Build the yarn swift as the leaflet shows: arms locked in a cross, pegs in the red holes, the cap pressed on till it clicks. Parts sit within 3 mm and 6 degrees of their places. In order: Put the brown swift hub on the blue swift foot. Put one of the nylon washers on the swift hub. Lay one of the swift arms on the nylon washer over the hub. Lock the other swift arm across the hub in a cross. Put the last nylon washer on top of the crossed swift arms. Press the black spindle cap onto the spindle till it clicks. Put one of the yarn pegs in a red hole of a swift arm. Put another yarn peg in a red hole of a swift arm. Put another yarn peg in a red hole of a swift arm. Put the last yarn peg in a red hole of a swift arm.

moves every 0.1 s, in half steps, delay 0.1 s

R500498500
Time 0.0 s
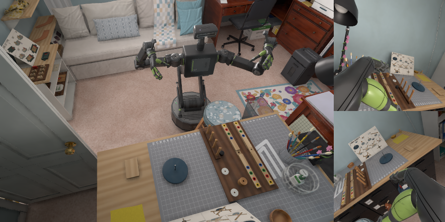C553 R493705492581549466456512411096t515488623i521606624m504606625r487607622l472604602e437743561 L646687485422544455469534588096t515512623i521394624m504394625r487393622l472396602e690749543

R500496500 L500496500
R502488500e500490500 L502488500e500490500
R502478500e500478504 L502478500e500480500
R502468500e499466506 L500468502e502470502
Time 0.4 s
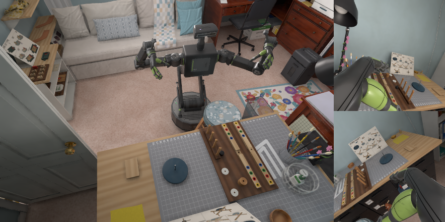C553 R493703491581548466456512411096t515488623i521606624m504606625r487607622l472604602e437742561 L646685485422544455469534588096t515512623i521394624m504394625r487393622l472396602e690748543

R500460502e500462498 L500462502e500462500
R500452502e504462482 L502452500e498454498
R500450500e504462476 L502450500e498452496
R502452498e503460486 L500452500e498454498
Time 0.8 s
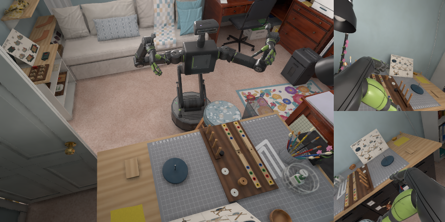C553 R493694492581549466456512411096t515488623i521606624m504606625r487607622l472604602e437735559 L646676485422544455469534588096t515512623i521394624m504394625r487393622l472396602e690739543

R502452500e501456494 L500454500e500454500
R502454502e500456500 L500454500e500456500
R500454502e500456502 L502454502e500456500
R500456500e500456500 L502456502e500458500
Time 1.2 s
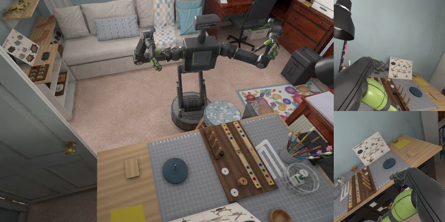C553 R493683492581549466456512411096t515488623i521606624m504606625r487607622l472604602e438723557 L646665485422544455469534588096t515512623i521394624m504394625r487393622l472396602e690727543

R500454500e500456498 L500454502e500456500
R502454500e500454500 L500454500e500456500
R502454502e500454504 L500454500e500456500
R500454502e500456500 L502454502e500456500
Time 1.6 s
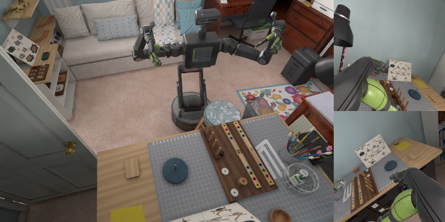C553 R493673491581549466456512411096t515488623i521606624m504606625r487607622l472604602e438714557 L646656485422544455469534588096t515512623i521394624m504394625r487393622l472396602e690717542

R500456502e500456504 L502458502e502460502
R502456502e500456504 L500458502e502460502
R502456502e500458502 L500458502e500460500
R500458502e500460498 L502456502e500460500
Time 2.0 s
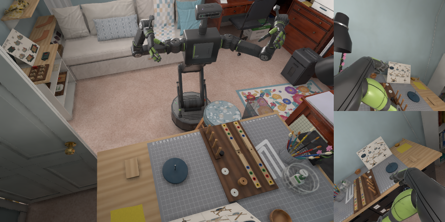C553 R493664491581549466456512411096t515488623i521606624m504606625r487607622l472604602e438705557 L646647485422544455469534588096t515512623i521394624m504394625r487393622l472396602e690708543

R500460502e500462500 L502458502e500460500
R500460502e500460504 L500462502e500462500
R502460502e500460504 L500462504e500464500
R502460502e500462500 L502460504e500462500
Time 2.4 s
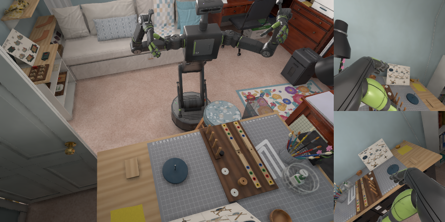C553 R493657491581549466456512411096t515488623i521606624m504606625r487607622l472604602e438698557 L646639485422544455469534589096t515512623i521394624m504394625r487393622l472396602e690702543

R500460502e500464500 L502460504e500462500
R500462504e500464504 L500464502e500466500
R500468504e497466512 L500470502e502470502
R502478504e493464527 L502478502e503478506
